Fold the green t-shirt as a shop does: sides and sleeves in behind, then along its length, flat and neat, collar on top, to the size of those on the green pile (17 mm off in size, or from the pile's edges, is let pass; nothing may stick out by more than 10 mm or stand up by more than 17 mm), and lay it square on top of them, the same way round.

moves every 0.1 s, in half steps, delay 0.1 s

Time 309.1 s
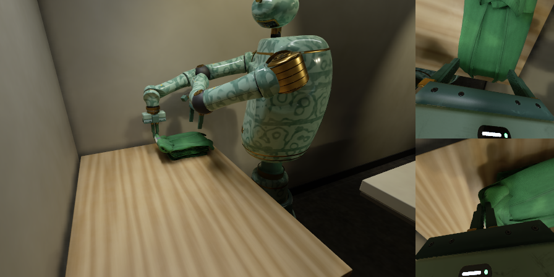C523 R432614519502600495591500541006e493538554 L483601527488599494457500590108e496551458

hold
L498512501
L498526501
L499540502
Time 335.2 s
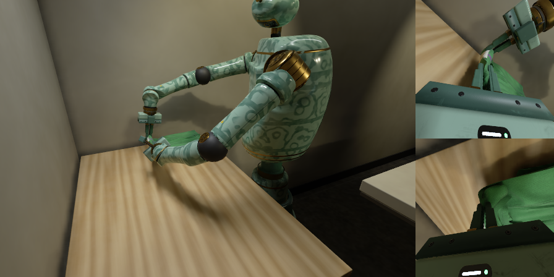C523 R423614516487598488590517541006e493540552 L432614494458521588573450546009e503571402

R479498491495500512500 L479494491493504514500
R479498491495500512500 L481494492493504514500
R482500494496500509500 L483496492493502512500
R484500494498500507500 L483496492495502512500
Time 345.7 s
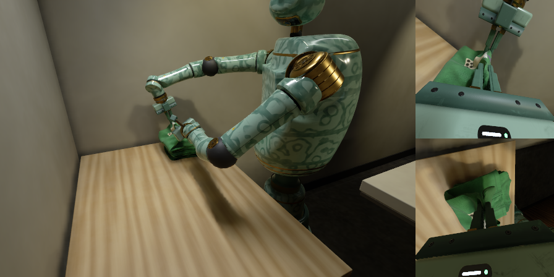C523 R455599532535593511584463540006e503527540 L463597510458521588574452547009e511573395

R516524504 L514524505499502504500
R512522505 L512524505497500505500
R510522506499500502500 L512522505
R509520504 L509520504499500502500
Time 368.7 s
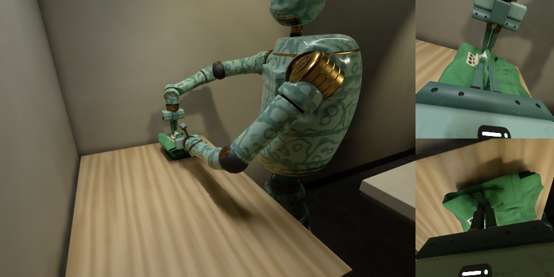C523 R455614533504600497590498543005e515534562 L464612512458521588590494544009e518580401

R496476499504500493500 L493476496510496481500
R495476497506500490500 L493476496509496479500
R493476496506500490500 L490476494509496479500
R490476494504500491500 L488478493510496477500
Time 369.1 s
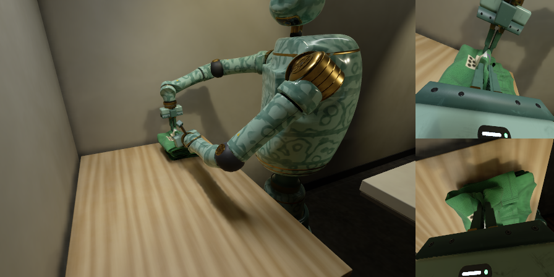C523 R454610533510600499590492543005e512531559 L462608511458521588587481546009e516578399

R490478494505500488500 L488478493512496476500
R490480494505500488500 L488480493512494476500
R488482495506500490500 L485482491510494477500
R488484495506500490500 L485484491510494477500
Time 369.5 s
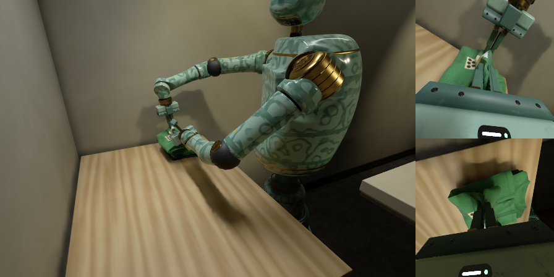C523 R452605532517598502589483542005e508529552 L460603510458521588580463547009e513575397

R490486494506500490500 L486486493511496479500
R490488494504500493500 L488488495510496481500
R493490496505500495500 L490492494507496486500
R495494497 L495496495504498491500
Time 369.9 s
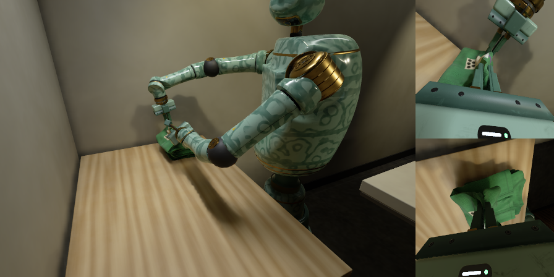C523 R449603530524597505588476542005e504529543 L456601508458521588572448546009e510572396

L498498499
L500498500
hold
R502498499499500498500
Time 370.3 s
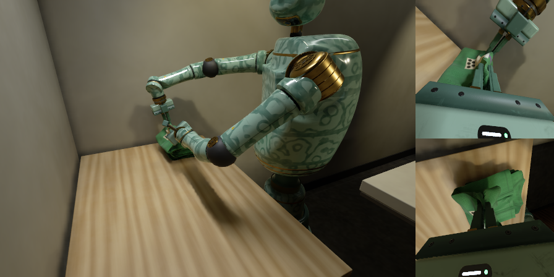C523 R449602530525597507587475541005e504529540 L456600508458521588569444546009e510572396

hold
hold
hold
L502500499500500500516
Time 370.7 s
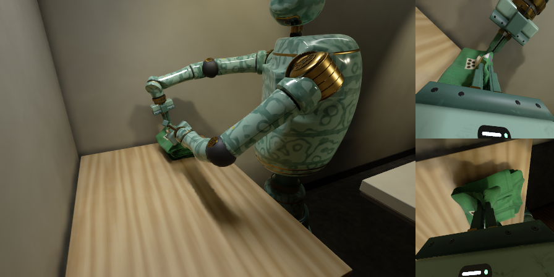C523 R449602530525596506587474541005e503529539 L456600508458521588569444546009e510572396

hold
hold
hold
L500498500500500500515
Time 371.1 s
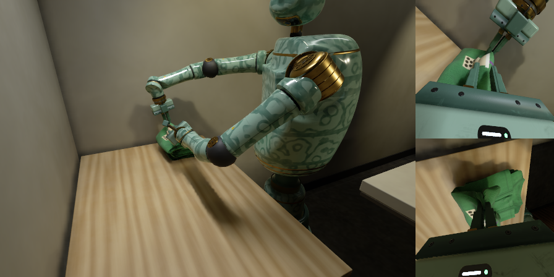C523 R449602530525596507587474541005e503529539 L456600508458521588569444546025e510572396

hold
L499498498500500500506
L498492494
L497486490
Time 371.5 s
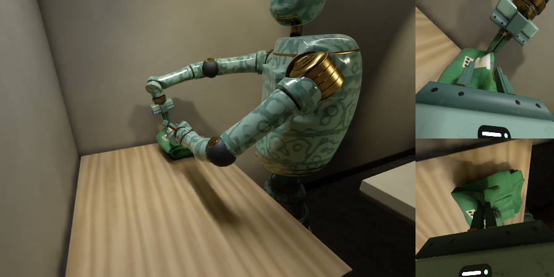C523 R449602530525596507587474541005e503529539 L455600508458521588569444546046e510572396

L497482488
L498482486
L501482481501500498500
L506488476503498495500
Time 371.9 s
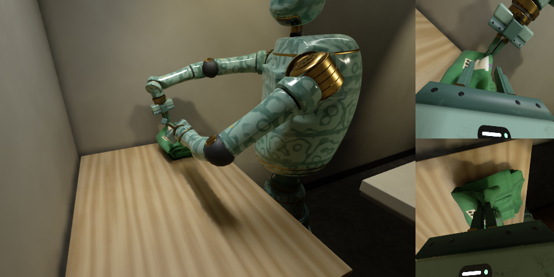C523 R449602530525596507587474541005e503529539 L455597505458521588569444546046e508569393

L513490470503498495500
L520492466502498493500
L523494463504498493500e518510456
L527498462506498490503e524516457
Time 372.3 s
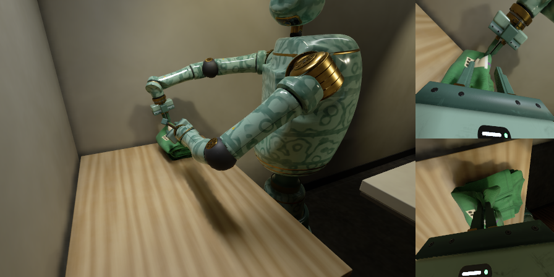C523 R449602530525596506587474541005e503529539 L458595498458521588566440546046e510570384

L532504463506498490500e526518458
L534506464506498490500e529518461
L536512470506498490500e533520467
L537516474504498491500e535522474
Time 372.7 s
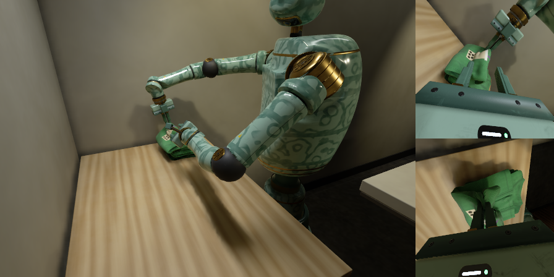C523 R449602530525596507587474541005e503529540 L463595492458521588561435545049e514573377

L535520483504498491500
L530520490504498491500
L526518495506498492500
L520516499504498493500
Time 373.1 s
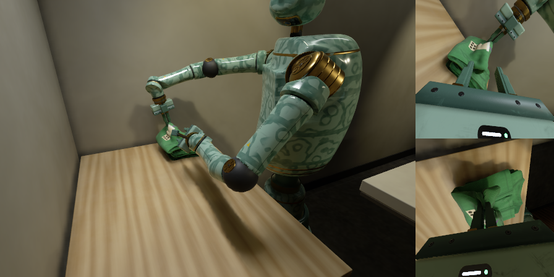C523 R449602530525596507587474541005e503529539 L471600487458521588555429544049e522578373

L517514504502498493500
L512510505503500495500
L507506504
hold
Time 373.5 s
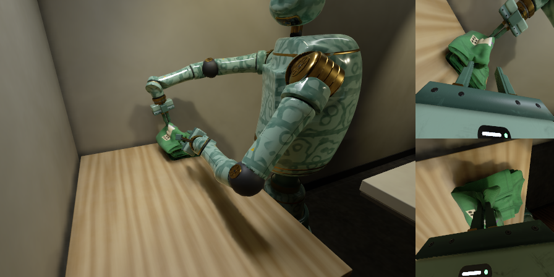C523 R449602530525596507587474541005e503529539 L474602488458521588552426542049e525580374

hold
L503502503497500505500
L504506507493502512500
L506510509490504519500
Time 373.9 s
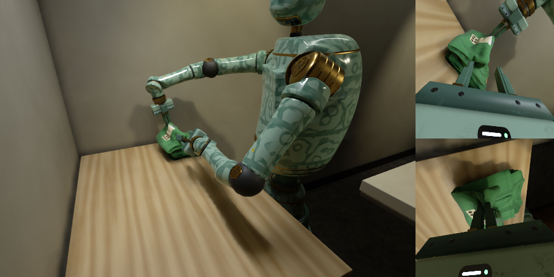C523 R449602530525596507587474541005e503529539 L474603489458521588553427543049e525581374

L507510511489506521497
L507510511490506523500
L507510513488506526500
L508514514487506528500
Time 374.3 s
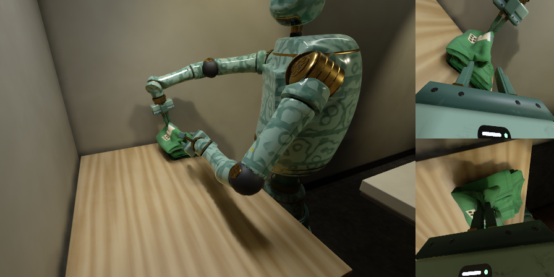C523 R449602530525596507587474541005e503529539 L475605491458521588566440545049e525581376

L508514514487506530500
L509514512487506528500
L509512512486506526497
L507510513488506526500
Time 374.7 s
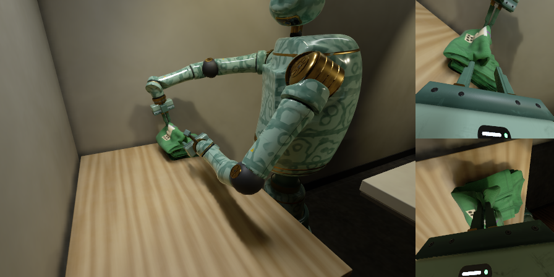C523 R449602530525596507587474541005e503529539 L477608494458521588578460547043e526583379

L507510511490506523500
L506510509490504519500
L504506507492502517500
L503502505494502510500
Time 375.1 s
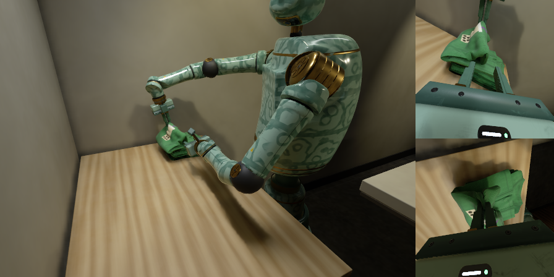C523 R449602530525596507587474541005e503529539 L478611496458521588585476546043e526584381

hold
hold
hold
L498502507502496506497
